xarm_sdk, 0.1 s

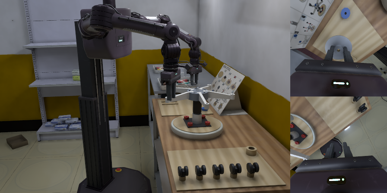R 518 -258 311, 1 0 -100, -7 -100 -1, 29. L 413 488 179, 1 0 -100, -44 -90 0, 30. Base. Camera 938 -1384 693, -42 86 -30, 90 43 -3
right.set_servo_cartesian([517.7, -257.6, 310.6, -179.7, -0.4, -4.2])
right.set_gripper_position(227)
left.set_servo_cartesian([412.8, 488.0, 178.8, -179.7, -0.3, -26.0])
left.set_gripper_position(234)
base.move(0.0, 0.0, 0.0)

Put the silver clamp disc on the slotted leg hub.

right.set_servo_cartesian([517.9, -257.5, 310.5, -179.7, -0.4, -4.2])
left.set_servo_cartesian([423.0, 432.7, 205.6, -179.9, -0.2, -25.9])
left.set_gripper_position(0)
base.move(0.1, 0.2, 0.0)
